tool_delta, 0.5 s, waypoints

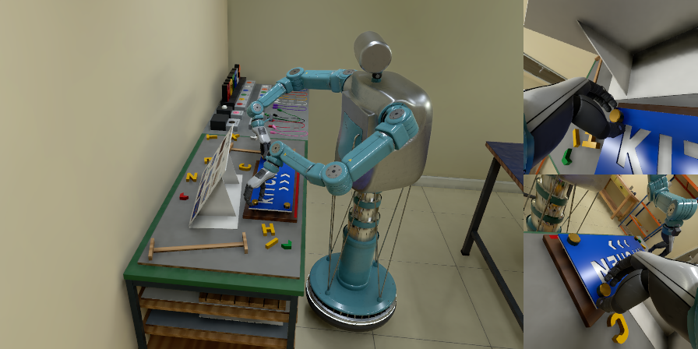R 33 919 1761, 1 100 -3, 33 -3 -94, 36, tips 15 21 125, 24 72 126, 7 72 126. L -6 920 1373, -3 100 -2, 77 3 63, 35, tips 15 -22 125, 24 -72 125, 6 -72 125. Base. Camera 1820, 1 50 86, 100 -2 0

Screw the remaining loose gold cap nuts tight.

R500500500500503386500t500499500i500500500m500500500 L500501500500497427500t500500500i500500500m500500500 B500500500
